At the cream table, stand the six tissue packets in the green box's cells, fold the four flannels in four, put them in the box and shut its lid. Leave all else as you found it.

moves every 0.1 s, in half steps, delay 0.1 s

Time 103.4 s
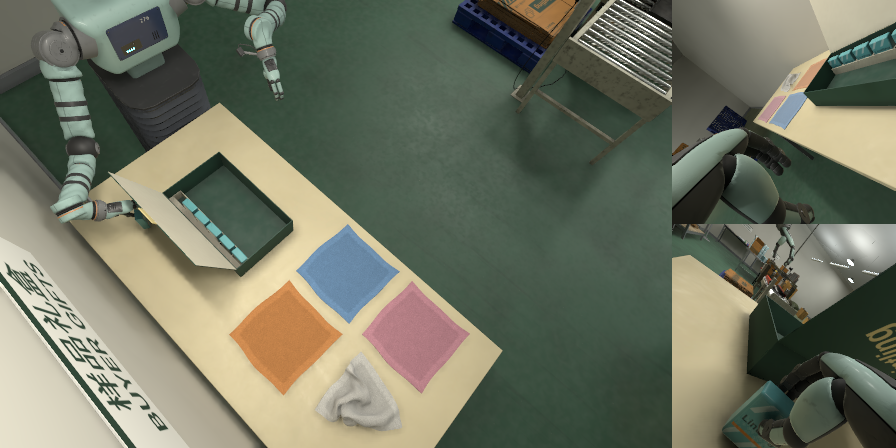C566 R354799382519597515594478527026t513520605i518559605m503558605e304783432 L460765488509599485452517586044t513489604i518433605m503433605e453754583

Rt500505500i500496500m500495500
Rt500501500i500499500m500499500
Rt500505498i500498499m500499499
Rt500509497i500496498m500498498
Ri500496499
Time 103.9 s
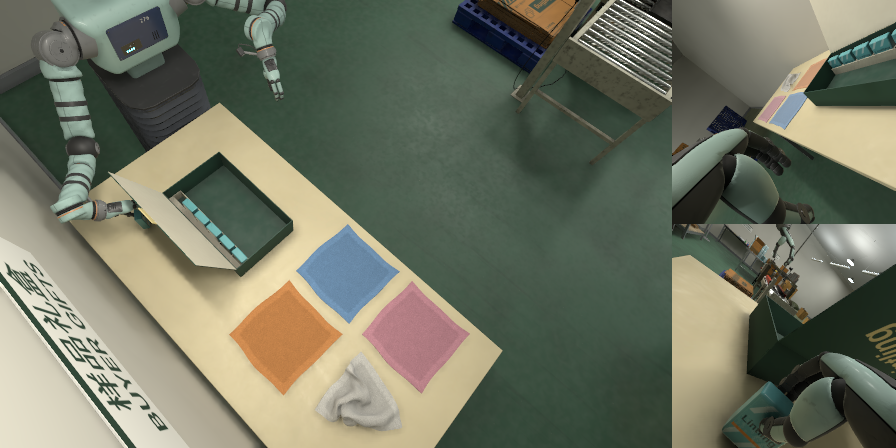C566 R354799382519597515594478527022t513521605i518556605m503556605e304783432 L460765488509599485452517586044t513489604i518433605m503433605e453754583

Ri500495499m500496499
hold
hold
R500492502
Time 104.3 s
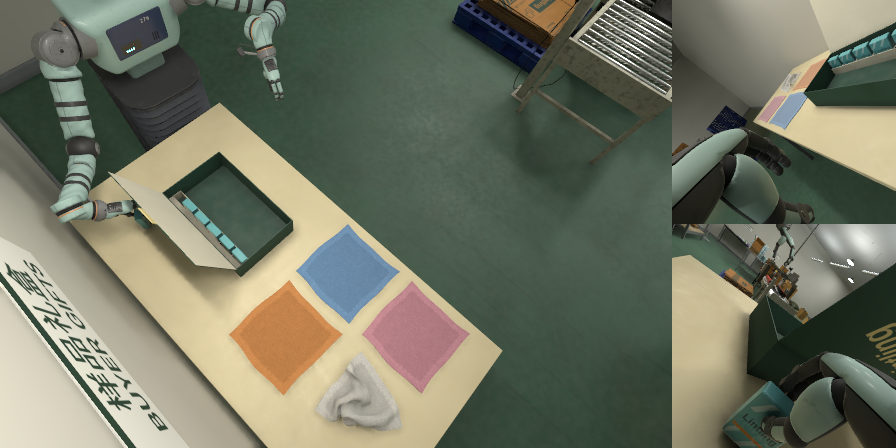C566 R354799382519597515594478527020t513523604i518555605m503555605e304783432 L460765488509599485452517586044t513489604i518433605m503433605e453754583

R500486502
R496480509500502500500
R492476519500506502500e492508511
R490478533500514502500
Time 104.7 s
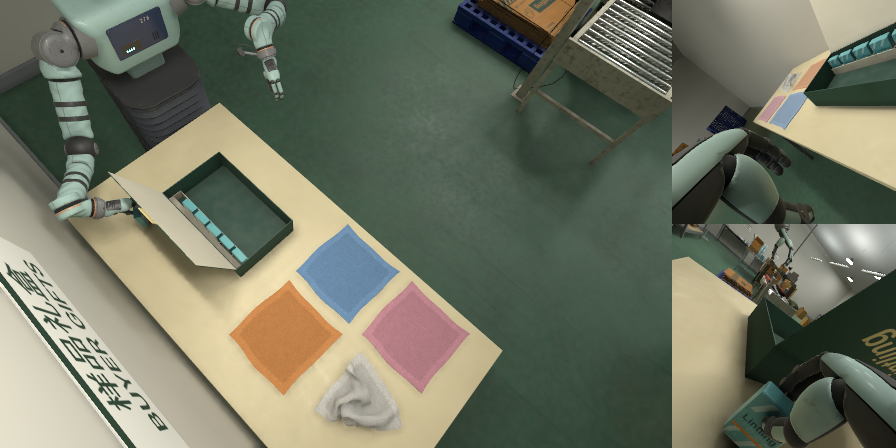C566 R354796383519597514594478526020t513523604i518555605m503555605e303783432 L460765488509599485452517586044t513489604i518433605m503433605e453754583

R487482548502520502500
R485482556504524503500
R485482556503524505500e474530542
R487482557505526505500e478528541
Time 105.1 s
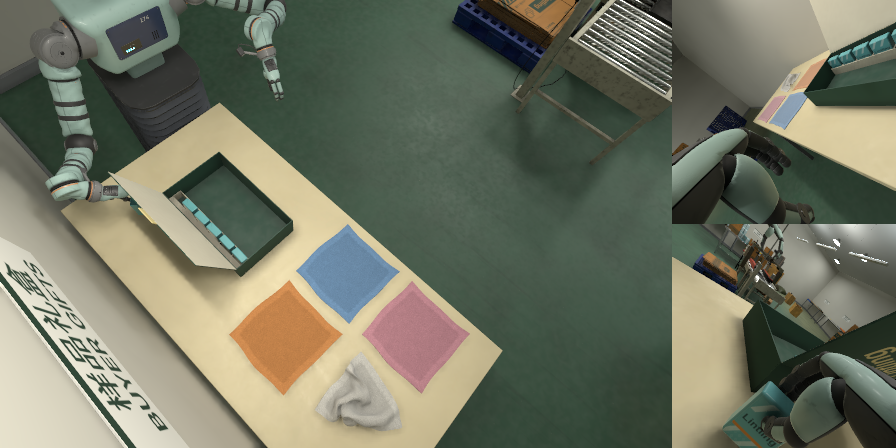C566 R351792393518598512598480511020t513523604i518555605m503555605e297789439 L460765488509599485452517586044t513489604i518433605m503433605e453754583

R492480555506526503500e478524539
R494478552506526501500e481518535
R497476548506528501500e486514530
R504474544508530501500e492510521
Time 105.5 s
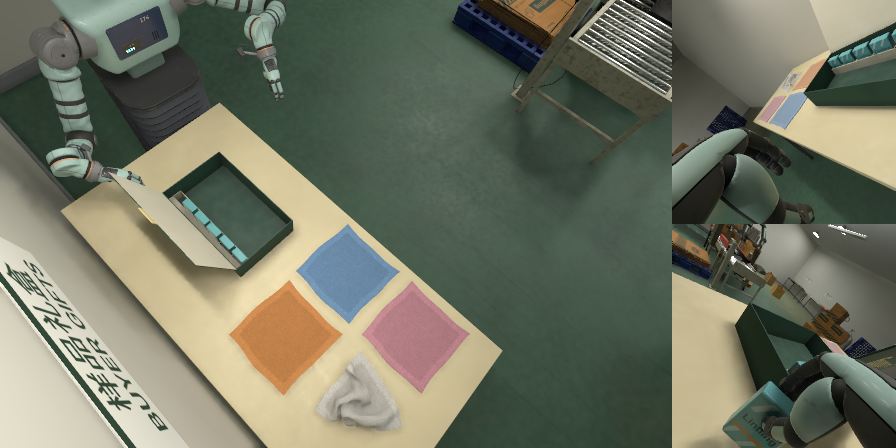C566 R350787406518598511598483486020t513523604i518555605m503555605e292795450 L460765488509599485452517586044t513489604i518433605m503433605e453754583

R514472535508528501500e500506510
R524468525508528500500e510500500
R532464516508528500500e520496492
R538464505507526497500e530494483
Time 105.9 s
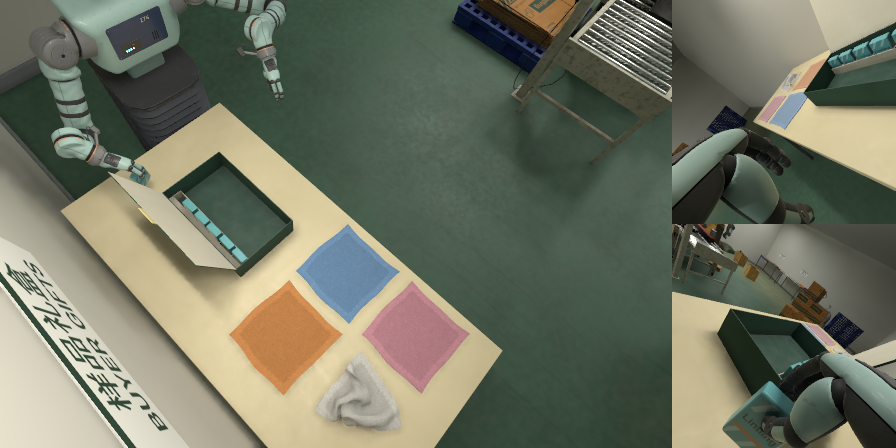C566 R355781412521597513592485464020t513523604i518555605m503555605e293796450 L460765488509599485452517586044t513489604i518433605m503433605e453754583

R544466496507526495500e538492481
R545466490505526495500e544490482
R545466488505526495500e548488485
R545470486503526494500e551490489
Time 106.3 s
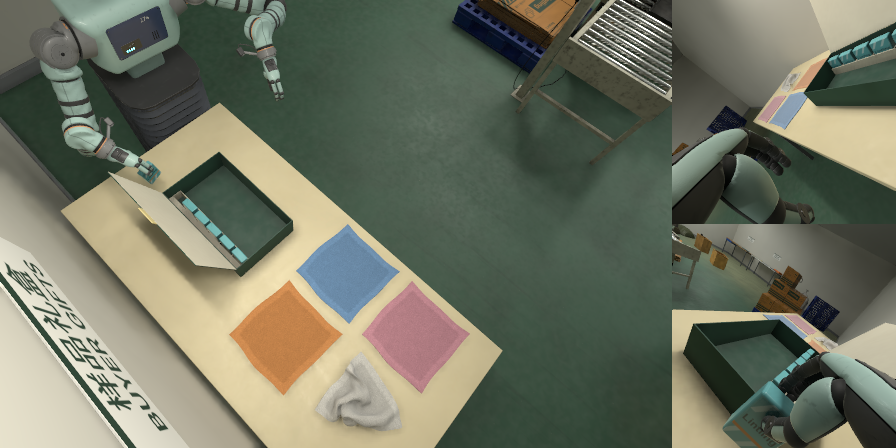C566 R364775410525596512584485448020t513523604i518555605m503555605e299794447 L460765488509599485452517586044t513489604i518433605m503433605e453754583

R544472484501528496500e552490494
R541476485501528496500e549490497
R538478485501528496500e546492503
R533482486499530496500
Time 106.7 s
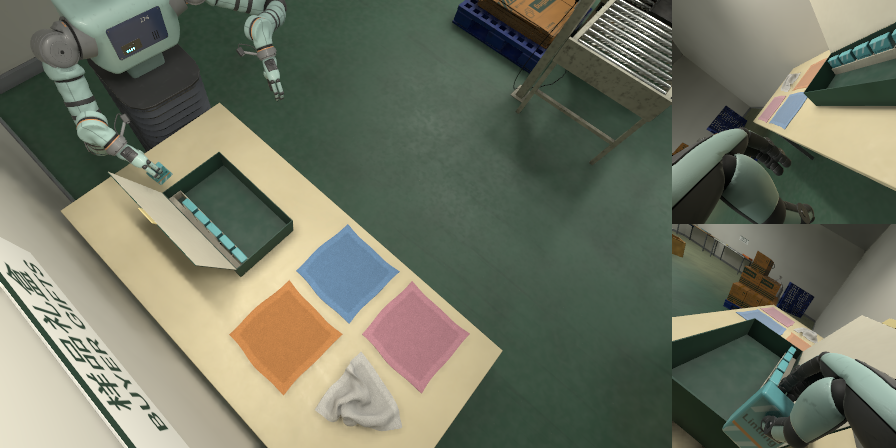C566 R374770406530595508571484431020t513523604i518555605m503555605e310792445 L460765488509599485452517586044t513489604i518433605m503433605e453754583

R529484489496530497500
R522488490496530499500e516492493
R520490492496530499500e503490484
R515494495498530500500e509494494
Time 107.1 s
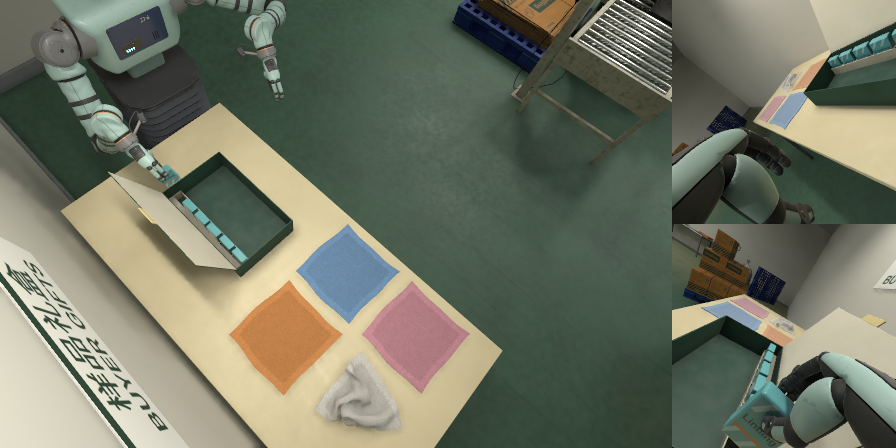C566 R381767403532595499553482417020t513523604i518555605m503555605e317790445 L460766488508599485452517586044t513489604i518433605m503433605e453754583

R513496496498530500500e518496501
R511496498496530501500e515494499
R509498498496530501500e510492492
R506500499498528502500e515492497
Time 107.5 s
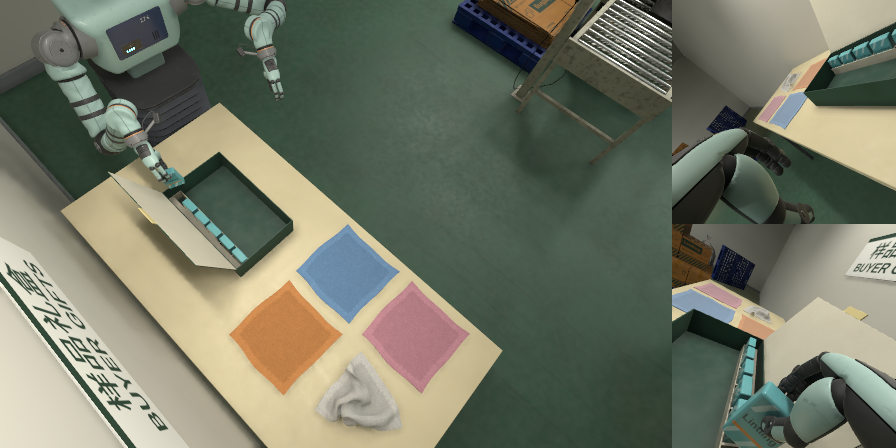C566 R384767402531595490532480408020t513523604i518555605m503555605e320789444 L460765488509599485452517586044t513489604i518433605m503433605e453754583

R506500499498528502500e518492499
R504500501497530504500e517490497
R504502501497530504500
R502502500497528504500
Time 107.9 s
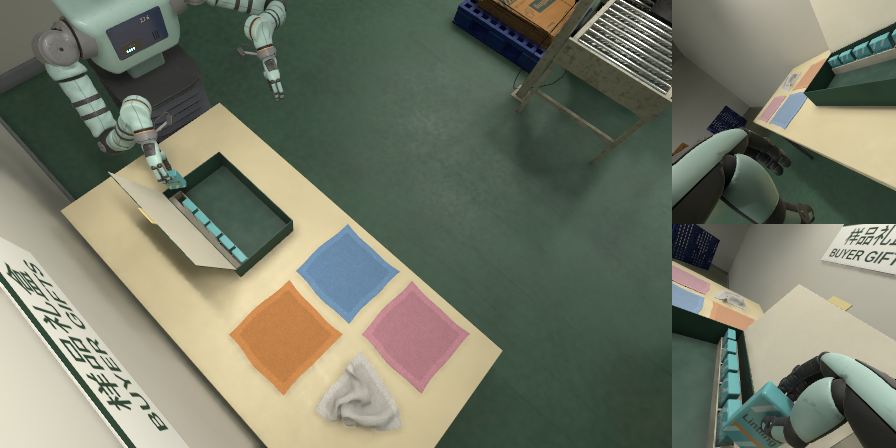C566 R386768401525595481508478403020t513523604i518555605m503555605e325787445 L460765488509599485452517586044t513489604i518433605m503433605e453754583

R502504502499528504500
R502504502499530504500
R500504502497530506500
R500506502499530506500
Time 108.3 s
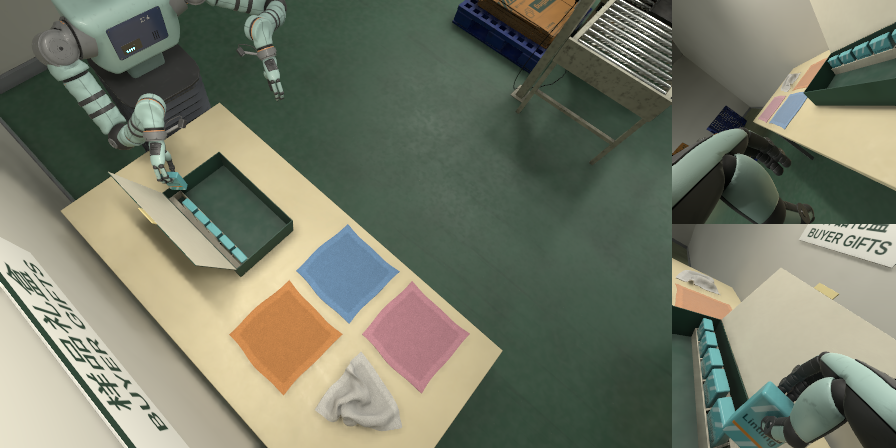C566 R386769401518595476490477403020t513523604i518555605m503555605e331787449 L460765488508599485452517586044t513489604i518433605m503433605e453754583

R500504502499530504500
R500504502499528504500
R498506502499528504500e526490515
R498506502499530504500e524488511
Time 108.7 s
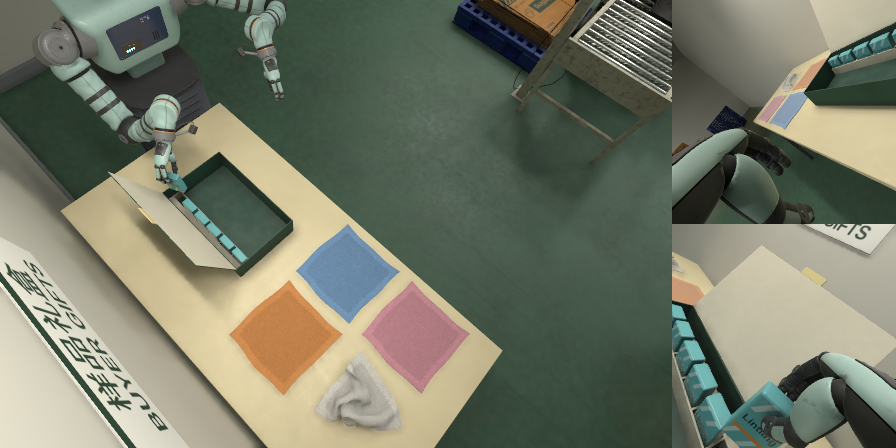C566 R386771401508596473469476408020t513523604i518555605m503555605e338785454 L461765488508599485452517586044t513489604i518433605m503433605e453754583

R498506502501530506500
R498506502501530506500e526484511
R496506501501530504500
R496506501501528504500
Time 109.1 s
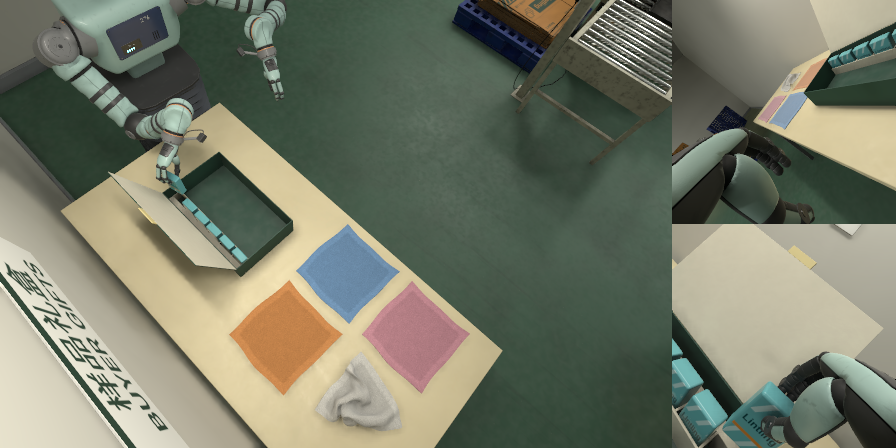C566 R386773401497596472449475418020t513523604i518555605m503555605e344782457 L461765488509598485452517586044t513489604i518433605m503433605e453754583

R496506501501528504500
R498504502502522502500
R498502502502516502500t501507499
hold
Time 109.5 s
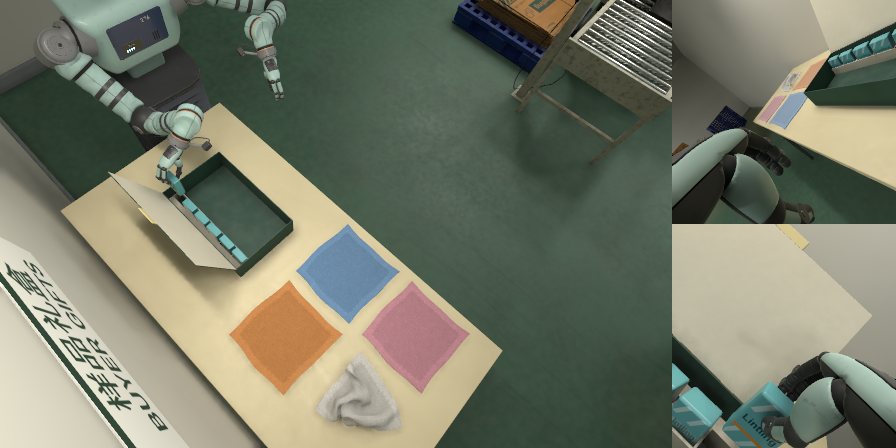C566 R385775402489596475435474429020t513523604i518555605m503555605e351778462 L461766488508599485452517586044t513489604i518433605m503433605e453754583

hold
hold
R496500499502498498500
R494502497
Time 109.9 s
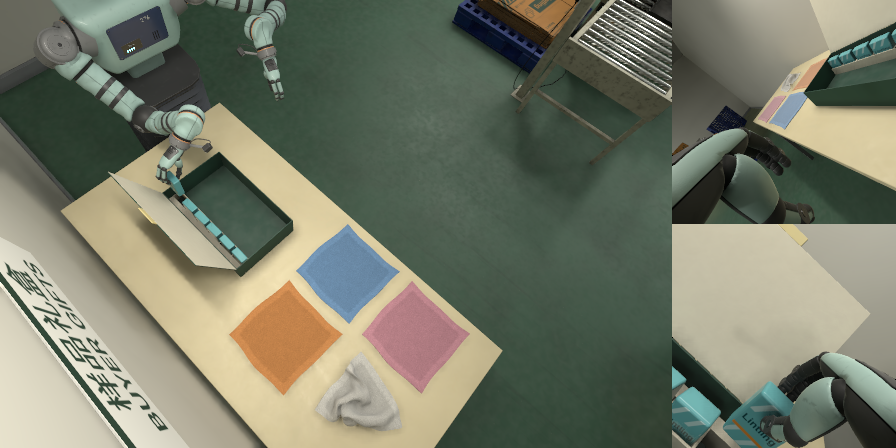C566 R385775402489596475434474429020t513523604i518555605m503555605e351778462 L460765488508599485452517586044t513489604i518433605m503433605e453754583

R495504495505496497500
R495508493507494497500
R495514495e488506486
R496518499e486508487
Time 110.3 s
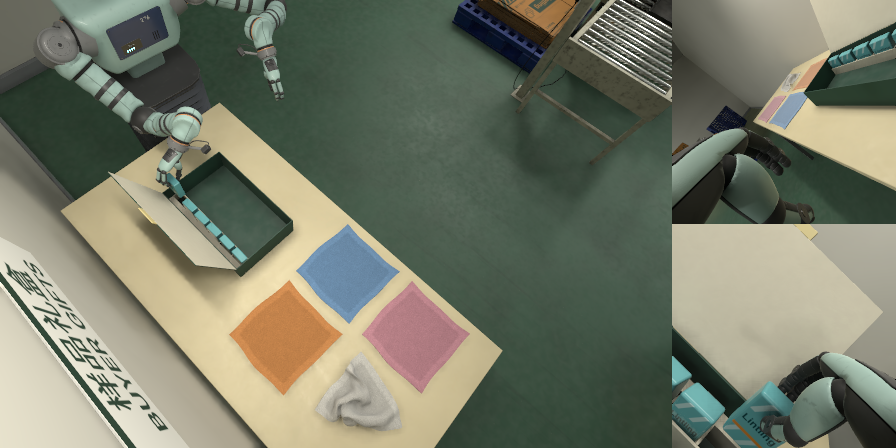C566 R385777401491597479436478426020t513523604i518555605m503555605e350779461 L461765488508599485452517586044t513489604i518433605m503433605e453754583

R496522499e487510491
R496522499e489508494
R498522500e489508494
R498522502e489506494
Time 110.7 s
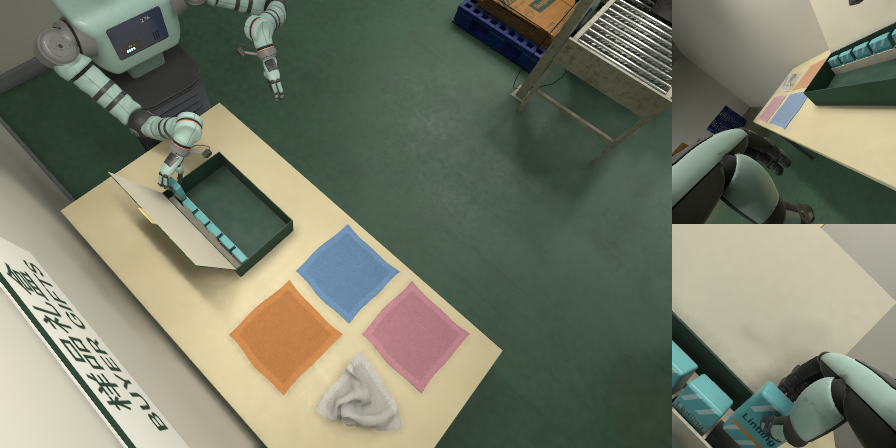C566 R385783401491597478436478426020t514523604i518555605m503555605e346781459 L461765488508598485452517586044t513489604i518433605m503433605e453754583

R496520501e489506494
R496514499500500498500e491504492
R496506499
hold
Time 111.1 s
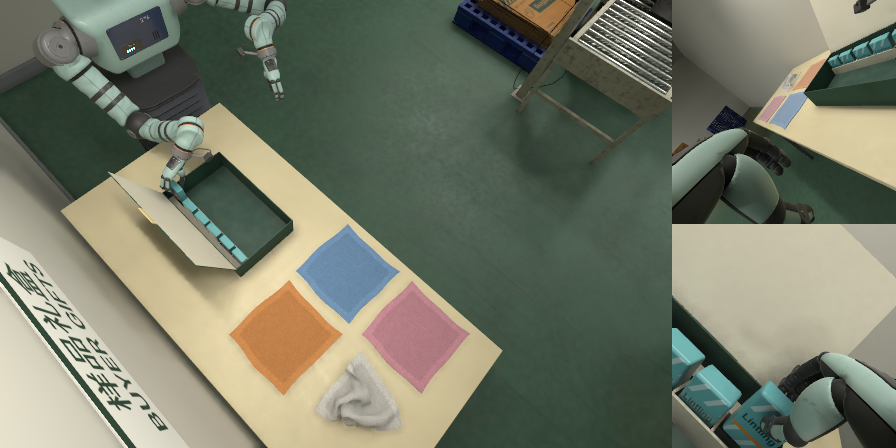C566 R385787401492597479436478426020t514523604i518555605m503555605e344783458 L460766488508599485452517586044t513489604i518433605m503433605e453754583

hold
R498498502
R498500500
R498504500
R496506499
